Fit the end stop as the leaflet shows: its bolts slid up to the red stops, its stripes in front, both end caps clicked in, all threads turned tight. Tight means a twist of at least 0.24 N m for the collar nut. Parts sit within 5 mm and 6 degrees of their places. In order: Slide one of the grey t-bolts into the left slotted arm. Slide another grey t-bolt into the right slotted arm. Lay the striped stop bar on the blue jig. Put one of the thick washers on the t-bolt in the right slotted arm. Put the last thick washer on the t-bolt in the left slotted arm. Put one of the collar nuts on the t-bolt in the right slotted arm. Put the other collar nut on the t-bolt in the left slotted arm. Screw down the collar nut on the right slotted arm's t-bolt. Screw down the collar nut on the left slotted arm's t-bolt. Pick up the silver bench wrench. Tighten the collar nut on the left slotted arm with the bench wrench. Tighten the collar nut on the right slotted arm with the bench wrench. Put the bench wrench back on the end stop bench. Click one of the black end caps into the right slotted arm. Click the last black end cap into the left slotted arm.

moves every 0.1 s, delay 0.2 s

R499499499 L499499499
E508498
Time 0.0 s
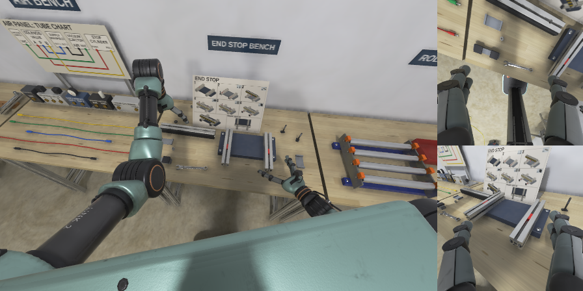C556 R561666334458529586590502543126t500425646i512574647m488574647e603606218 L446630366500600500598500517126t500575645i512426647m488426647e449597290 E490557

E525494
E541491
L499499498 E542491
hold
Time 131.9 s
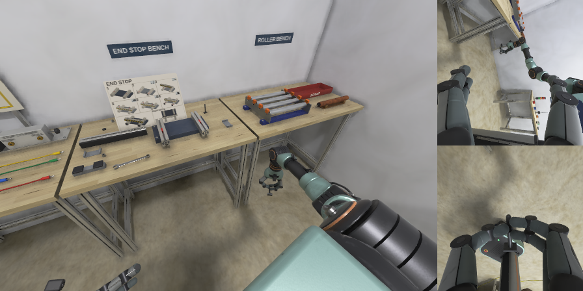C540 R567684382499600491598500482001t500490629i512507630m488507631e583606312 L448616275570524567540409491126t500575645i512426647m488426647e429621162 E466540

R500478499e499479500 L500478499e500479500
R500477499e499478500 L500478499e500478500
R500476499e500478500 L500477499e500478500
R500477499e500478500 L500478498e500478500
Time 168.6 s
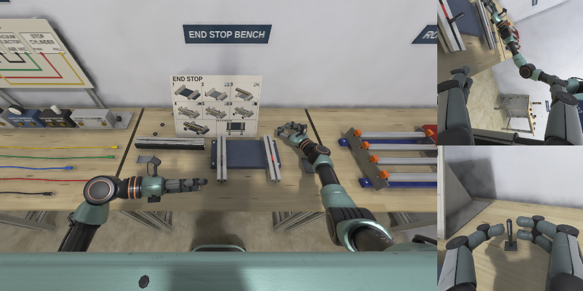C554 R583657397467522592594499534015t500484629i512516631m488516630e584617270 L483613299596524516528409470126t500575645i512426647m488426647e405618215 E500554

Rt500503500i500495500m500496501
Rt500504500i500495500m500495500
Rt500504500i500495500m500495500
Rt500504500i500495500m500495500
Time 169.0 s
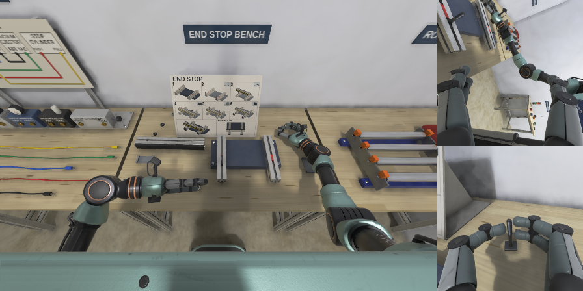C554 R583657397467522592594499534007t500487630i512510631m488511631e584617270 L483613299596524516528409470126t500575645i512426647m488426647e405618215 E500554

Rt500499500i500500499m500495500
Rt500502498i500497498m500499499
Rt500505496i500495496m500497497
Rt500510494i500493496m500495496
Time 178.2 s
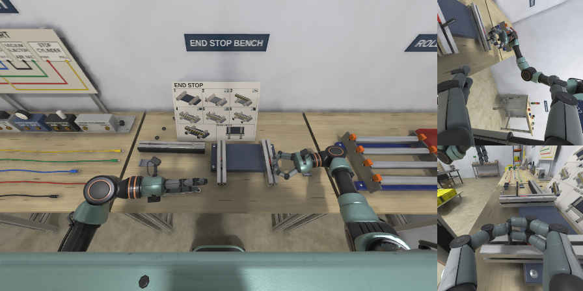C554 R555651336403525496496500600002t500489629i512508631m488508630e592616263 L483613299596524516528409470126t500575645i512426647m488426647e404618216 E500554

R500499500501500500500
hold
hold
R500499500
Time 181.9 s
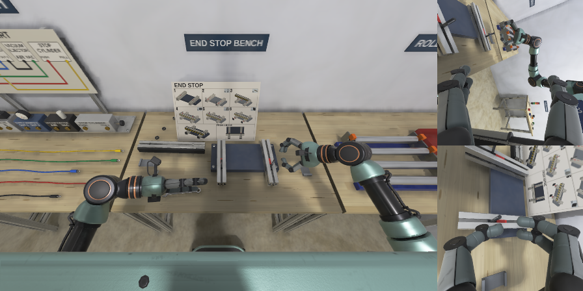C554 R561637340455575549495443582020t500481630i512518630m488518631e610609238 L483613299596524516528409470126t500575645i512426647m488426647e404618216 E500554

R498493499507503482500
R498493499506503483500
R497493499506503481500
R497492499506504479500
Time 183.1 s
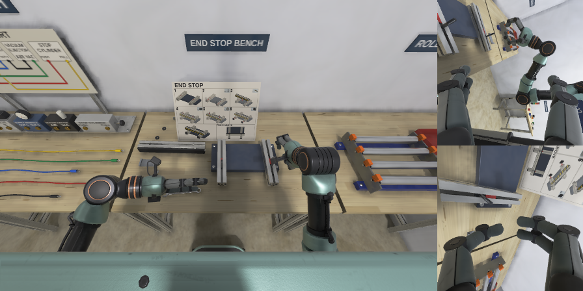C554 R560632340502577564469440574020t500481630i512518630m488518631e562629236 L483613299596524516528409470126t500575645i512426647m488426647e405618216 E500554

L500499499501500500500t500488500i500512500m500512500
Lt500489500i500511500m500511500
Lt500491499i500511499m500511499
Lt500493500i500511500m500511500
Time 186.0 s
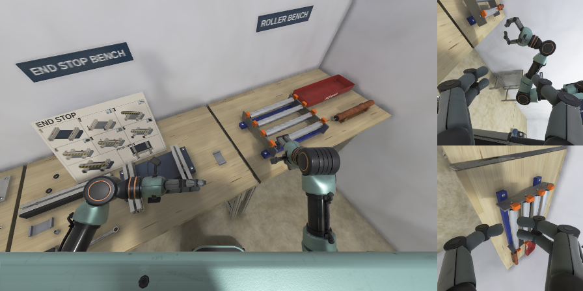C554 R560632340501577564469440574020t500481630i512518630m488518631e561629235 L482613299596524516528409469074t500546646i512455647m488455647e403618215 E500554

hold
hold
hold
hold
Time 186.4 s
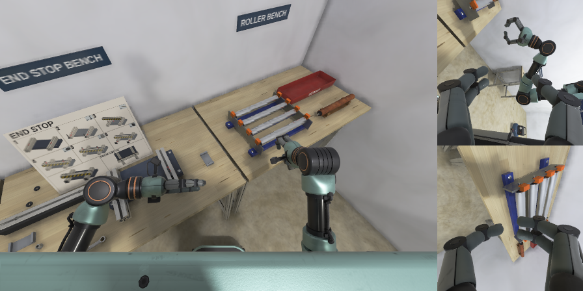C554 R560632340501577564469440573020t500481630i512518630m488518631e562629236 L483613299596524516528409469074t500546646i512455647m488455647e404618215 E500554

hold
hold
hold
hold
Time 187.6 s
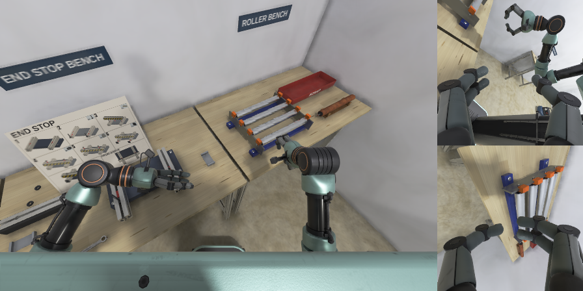C554 R561632340502577564469440574020t500481630i512518630m488518631e562629235 L467620305592540499525440424074t500546646i512455647m488455647e390611231 E500554

L455516514537528513500
L455516514536528512500
L454516513534530512500
L452515512533531513500
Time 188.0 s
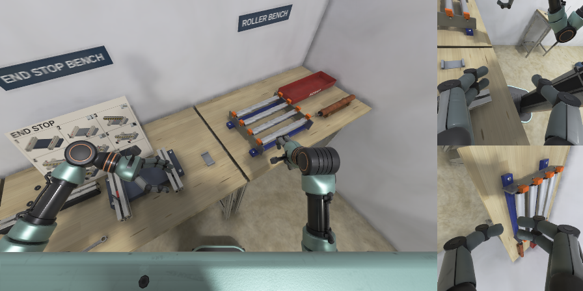C554 R560632340502577564469440574020t500481630i512518630m488518631e562629235 L450627311583556491501484401074t500546646i512455647m488455647e383606240 E500554

L451515511531532514500
L449514509529533514500
L448513507525534514500
L446513504522534515500
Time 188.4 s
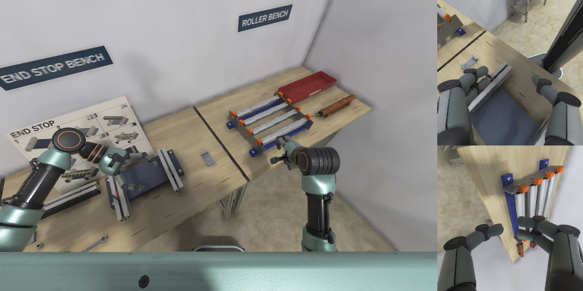C554 R561632340502577564469440574020t500481630i512518630m488518631e562629235 L430634316566574488457524413074t500546646i512455647m488455647e379601245 E500554

L446511501518534515500
L446510498514534516500
L446509496510533516500
L445509493507533516500
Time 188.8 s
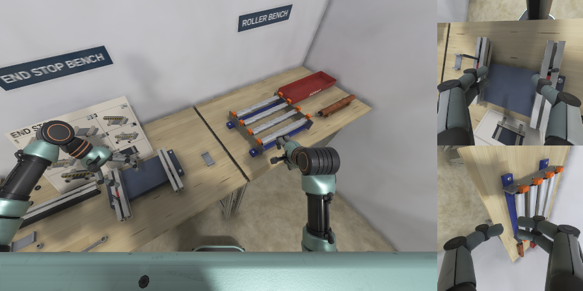C554 R561632340502577564469440574020t500481630i512518630m488518631e563629235 L404640317540591485414530458074t500546646i512455647m488455647e375596247 E500554

L445508490504533515500
L446507488501533515500
L447505486498532515500
L447505485496532515500
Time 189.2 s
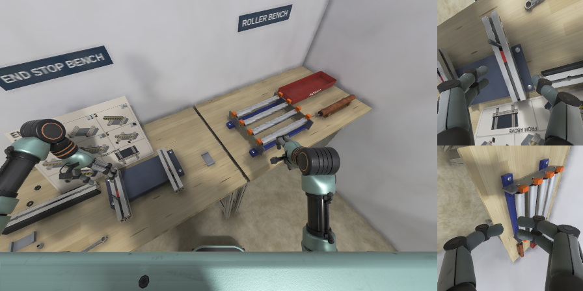C554 R561632340502577564469440574020t500481630i512518630m488518631e563629235 L380644314511597479401512503074t500546646i512455647m488455647e373592247 E500554

L446504484494533514500
L447503483492533514500
L446501483489534514500
L448501483487533514500
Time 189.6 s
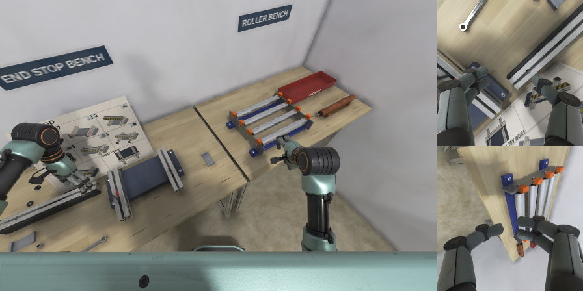C554 R561632340502577564469440574020t500481630i512518630m488518631e563629235 L359646309485595474409497542074t500546646i512455647m488455647e370589244 E500554

L452500484486531512500
L457499485485528510500
L470499489489520507500
L481499493493513505500
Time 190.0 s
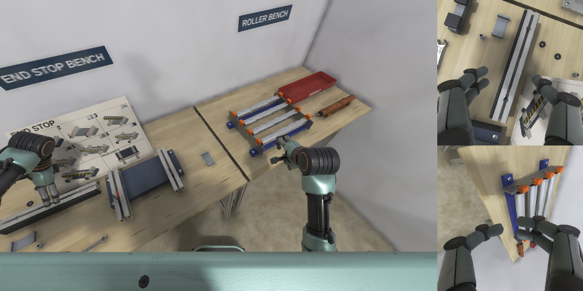C554 R561632340502577564469440574020t500481630i512518630m488518631e563629235 L337647303456585470439495579074t500546646i512455647m488455647e369586241 E500554

L491498496497507503500
hold
hold
hold
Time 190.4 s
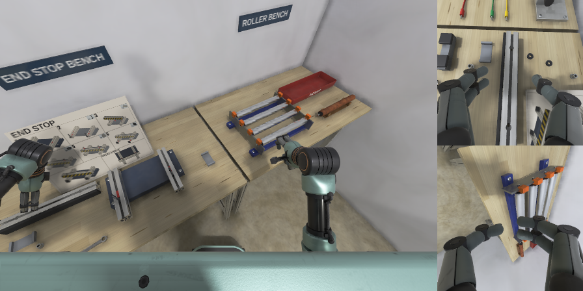C554 R561632340502577564469440574020t500481630i512518630m488518631e563629235 L329646300446579471453500588074t500546646i512455647m488455647e368585239 E500554

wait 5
L502498499
hold
hold
hold
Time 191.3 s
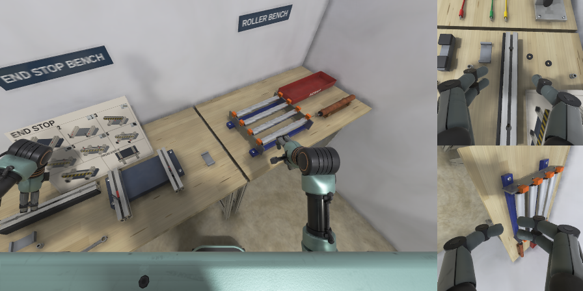C554 R561632340502577564469440574020t500481630i512518630m488518631e563629235 L330646300446579471452500588074t500546646i512455647m488455647e368585239 E500554

L501503498
L502510498
L502520499
L502529499499499501500
L503533499
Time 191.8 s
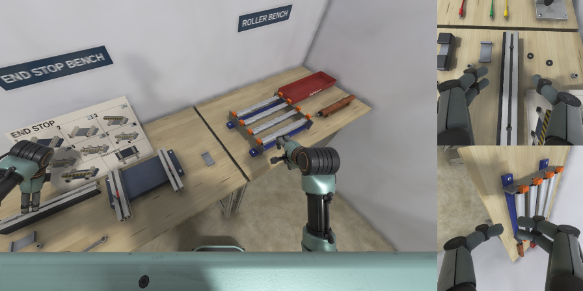C554 R561632340502577564469440574020t500481630i512518630m488518631e563629236 L330651300446579471452500588074t500546646i512455647m488455647e370589239 E500554

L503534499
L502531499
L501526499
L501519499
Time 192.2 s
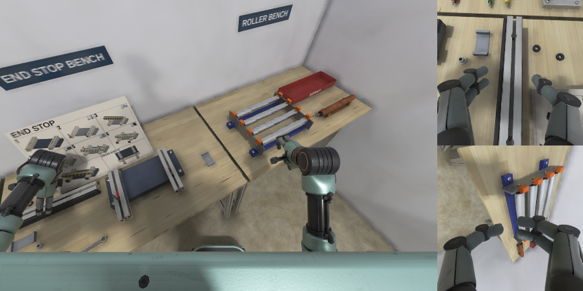C554 R561632340502577564469440574020t500481630i512518630m488518631e563629235 L330664300446578469451501587074t500546646i512455647m488455647e379601242 E500554

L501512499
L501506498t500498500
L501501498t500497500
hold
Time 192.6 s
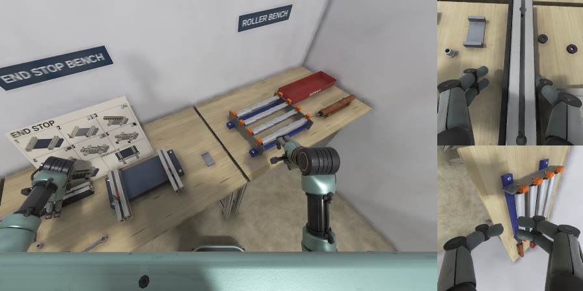C554 R561632340502577564469440574020t500481630i512518630m488518631e563629235 L330671300446578470452500588076t500548646i512455647m488455647e382604243 E500554

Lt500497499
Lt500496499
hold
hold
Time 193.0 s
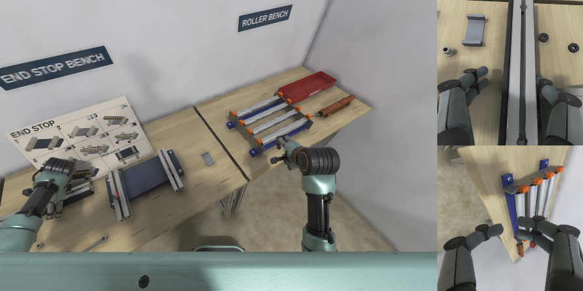C554 R561632340502577564469440574020t500481630i512518630m488518631e563629235 L330672300446578470452500588074t500547645i512455647m488455647e382604243 E500554

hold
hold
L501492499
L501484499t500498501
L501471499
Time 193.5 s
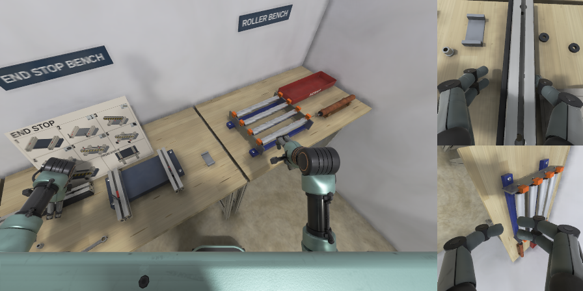C554 R561632340502577564469440574020t500481630i512518630m488518631e563629235 L330670300446578470452500588073t500546645i512455647m488455647e382604243 E500554

L501460499
L501453499t500499500
L501454499501499499500t500501500
L501465499t500502500
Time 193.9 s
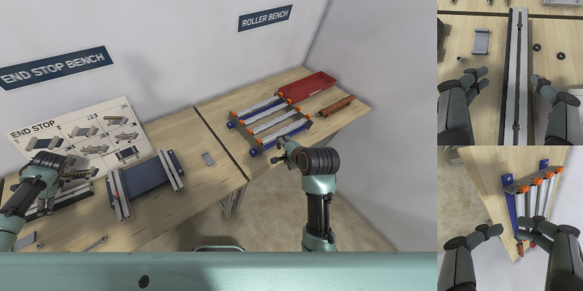C554 R561632340502577564469440574020t500481630i512518630m488518631e563629236 L331654300445578470452500588072t500544646i512455647m488455647e374595240 E500554

L501478500
L501489500
hold
hold
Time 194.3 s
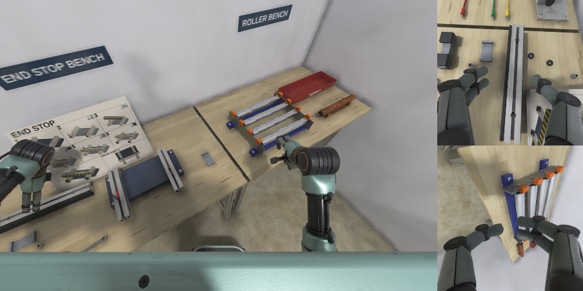C554 R561632340502577564469440574020t500481630i512518630m488518631e563629236 L331646300446579470451500587073t500546646i512455647m488455647e368586239 E500554

hold
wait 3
L498499498
L494499498500501500500
L488499497500502500500
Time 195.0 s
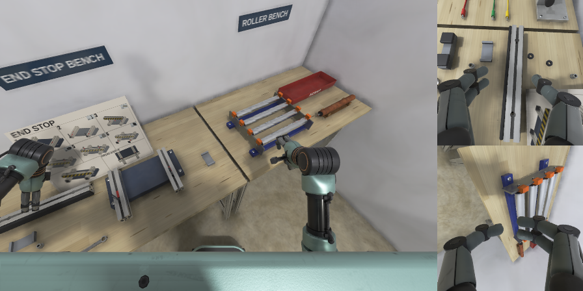C554 R561632340502577564469440574020t500481630i512518630m488518631e563629235 L330646300446579470451500587074t500546646i512455647m488455647e368586239 E500554

L484499497
L486498497500501500500
L491498498500501500500
L496499498
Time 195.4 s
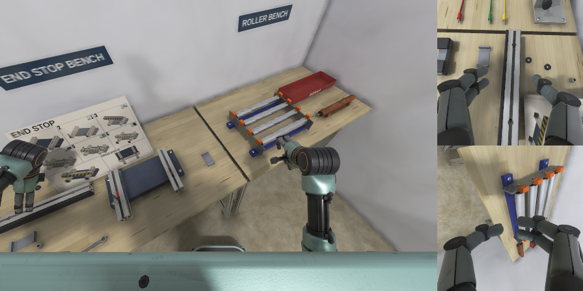C554 R561632340502577564469440574020t500481630i512518630m488518631e563629236 L324647300446579471453500588074t500546646i512455647m488455647e367583239 E500554

hold
L501498499
hold
hold
hold
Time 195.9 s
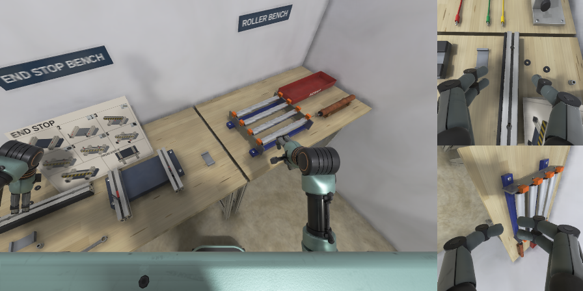C554 R561632340502577564469440574020t500481630i512518630m488518631e563629235 L323646299446579471453500588074t500546646i512455647m488455647e367582239 E500554

hold
L501503499
L501510499
L501520499
L501528499500500501500
L501534499
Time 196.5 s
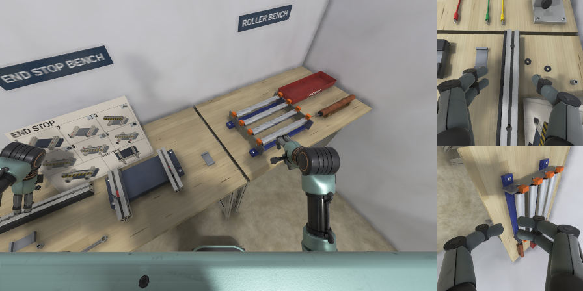C554 R561632340502577564469440574020t500481630i512518630m488518631e563629236 L323653299446579471453500588074t500546646i512455647m488455647e369587240 E500554

L501534499
L501531499
L501526500
L501518499
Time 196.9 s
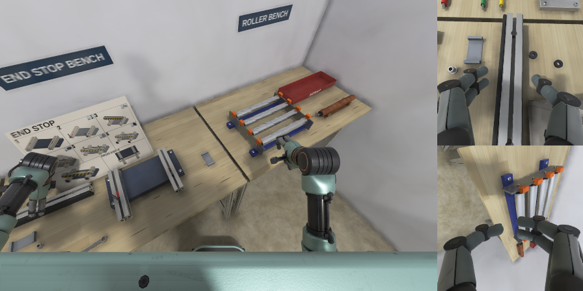C554 R561632340502577564469440574020t500481630i512518630m488518631e563629235 L323667299446579471453500588074t500546646i512455647m488455647e377599242 E500554

L501512499
L501505499
hold
hold
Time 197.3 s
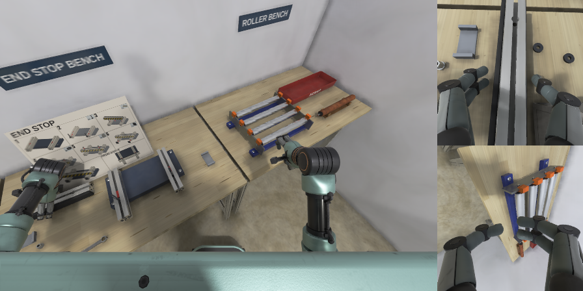C554 R561632340502577564469440574020t500481630i512518630m488518631e563629235 L323672299445579471453500588074t500546646i512455647m488455647e380602244 E500554

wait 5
Lt500496500i500504500m500504500
Li500505500m500505500
Lt500496500
Lt500496500i500505500m500505500
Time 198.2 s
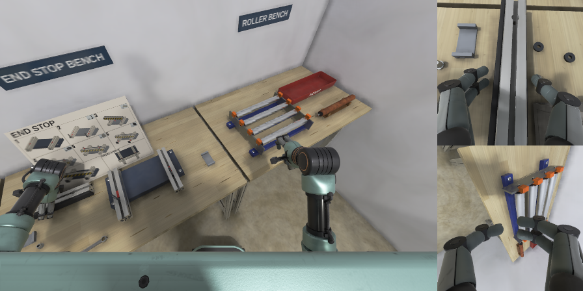C554 R561632340502577564469440574020t500481630i512518630m488518631e563629235 L323671299445579471453500588069t500544646i512458647m488458647e380602244 E500554

Lt500495500i500505500m500505500
Li500505500m500505500
Lt500495500i500505500m500505500
Lt500495500i500505500m500505500
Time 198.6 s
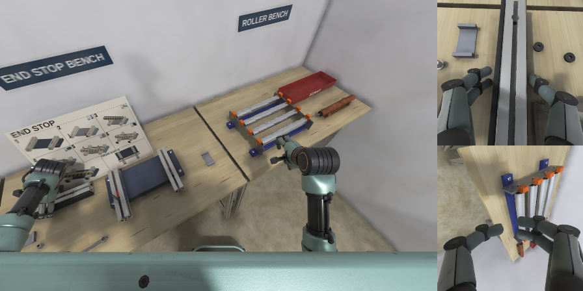C554 R561632340502577564469440574020t500481630i512518630m488518631e563629235 L323671299445579471453500588058t500538646i512464647m488464647e380602244 E500554

Lt500495500i500505500m500505500
Lt500495500i500505500m500505500
Lt500494500i500505500m500505500
Lt500494498i500504499m500504499
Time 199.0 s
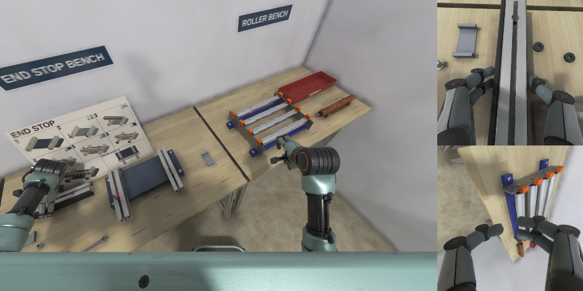C554 R561632340502577564469440574020t500481630i512518630m488518631e563629235 L323671299445579471453500588047t500533645i512469647m488468647e380602244 E500554

Lt500483495i500512497m500512497
Lt500474491i500520494m500520494
Lt500471490i500522494m500522494
Lt500471490i500523494m500523494
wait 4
L501498500
hold
hold
L501492499
L501484499
L501471499
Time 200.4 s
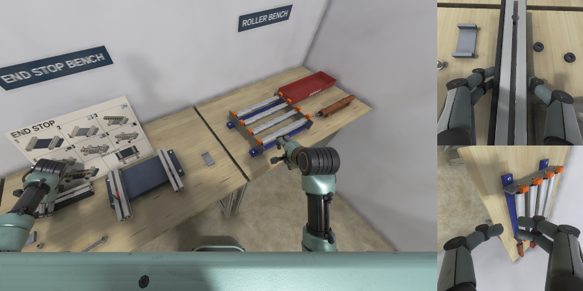C554 R561632340502577564469440574020t500481630i512518630m488518631e563629235 L323671299446579471453500588045t500532645i512469646m488469646e380602244 E500554

L506459499501499500500
L519454501505491498500
L534457502508481496500
L546464504511474494500
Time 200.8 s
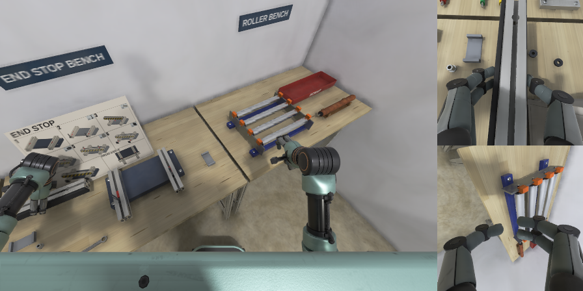C554 R561632340502577564469440574020t500481630i512518630m488518631e563629235 L328656300449581471447497584045t500532645i512469647m488469647e373593240 E500554

L551469505513471494500
L553472505513469493500
L553473505512469492500
L553473505510469491500
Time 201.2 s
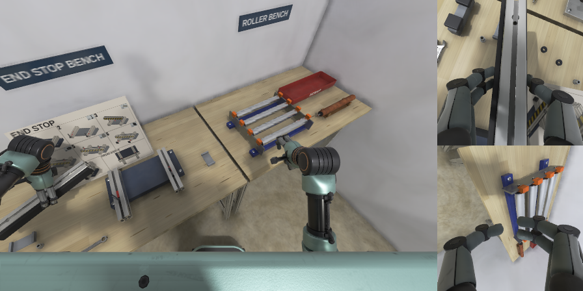C554 R561632340502577564469440574020t500481630i512518630m488518631e563629235 L349645302470590469417491555045t500531645i512469647m488469647e368584241 E500554

L553473505508469491500
L553473506506468490500
L554473507505467490500
L553475507504467490500
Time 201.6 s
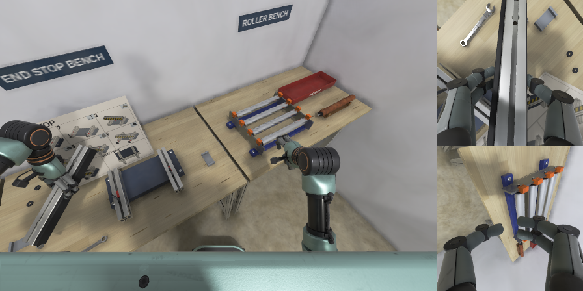C554 R561632340502577564469440574020t500481630i512518630m488518631e563629235 L367636305491595471402497520045t500531645i512469647m488469647e365577242 E500554

L552476508502468491500
L555478509501466491500
L556481511500465492500
L555485511499465494500
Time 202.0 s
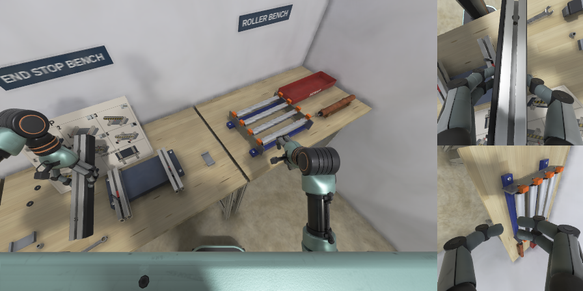C554 R561632340502577564469440574020t500481630i512518630m488518631e563629235 L392627309518596477406510468045t500531645i512469647m488469647e365577244 E500554

L556489512499465494500
L558492514499463495500
L556495515499462495500
L555497515499463495500
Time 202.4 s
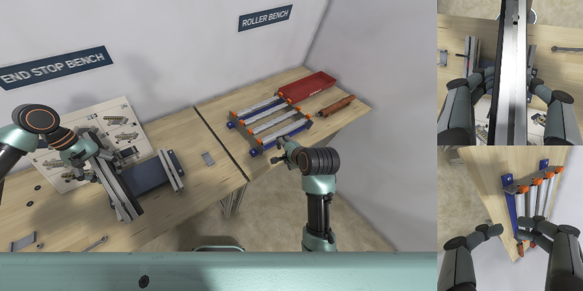C554 R561632340502577564469440574020t500481630i512518630m488518631e563629235 L413624314532594487430514430045t500531645i512469647m488469647e371589248 E500554

L555498515499463494500
L555497516498463492500
L554496516497464490500
L556496516496464488500
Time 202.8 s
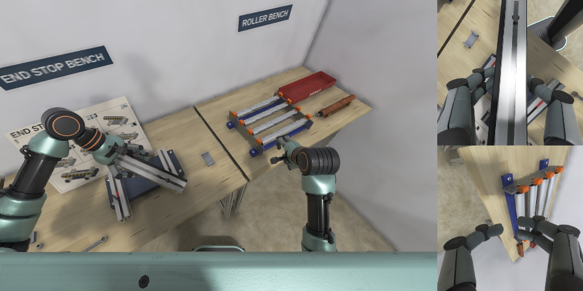C554 R561632340502577564469440574020t500481630i512518630m488518631e562629235 L435624321542591505476516404045t500532645i512469647m488469647e386607252 E500554

L554497515495466487500
L551497514494467486500
L545497512494470487500
L533497509496477490500
